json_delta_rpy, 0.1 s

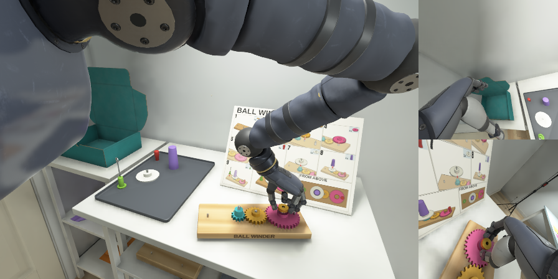R 321 -492 64, 0 0 -100, -14 -99 0, 26, tips 14 26 124, 24 67 125, 6 68 125, -10 40 60, -22 40 54. L 609 32 550, 0 0 -100, -100 0 0, 96, tips 15 12 123, 21 -106 124, 4 -106 125, -13 -107 122, -28 -104 102. Camera -181 -282 476, 92 -1 -39, -1 -100 0

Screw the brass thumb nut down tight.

{"right": {"position": {"x": -0.2, "y": -0.7, "z": 0.3}, "rotation": {"roll": 0.0, "pitch": 0.1, "yaw": 11.9}, "grip": 0.32, "index": {"index_x": 0.0, "index_y": 1.0, "index_z": 0.0}}, "left": {"position": {"x": 0.0, "y": -0.1, "z": 0.0}}}
